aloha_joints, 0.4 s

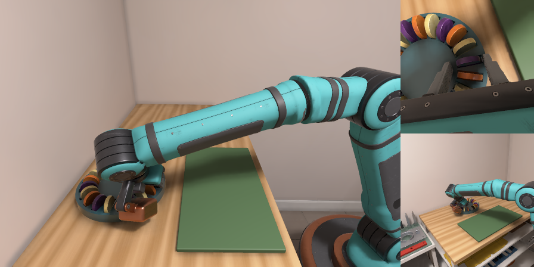R joints -10 25 78 -35 91 -67, 868 5 45, -10 -60 -79, -99 17 0, 57. Base. Camera 757 515 455, -5 -89 -45, -100 5 1
[-0.166, 0.440, 1.363, -0.615, 1.582, -1.161, 0.52, 0.000, 0.000, 0.000]

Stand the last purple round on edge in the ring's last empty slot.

[-0.164, 0.432, 1.327, -0.601, 1.609, -1.186, 0.52, 0.000, 0.000, 0.000]
